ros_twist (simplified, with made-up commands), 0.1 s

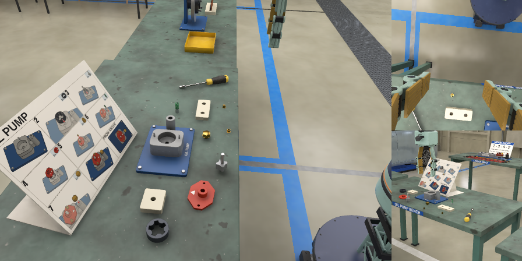R 552 -286 315, -1 -2 -100, 3 100 -2, 99. Camera 714 712 691, 7 -77 -63, -99 -10 2

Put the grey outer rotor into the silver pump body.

twist: {linear: {x: 0.110, y: 0.237, z: -0.079}, angular: {x: 0.02, y: -0.04, z: -0.21}}
gripper: {position: 0.076}
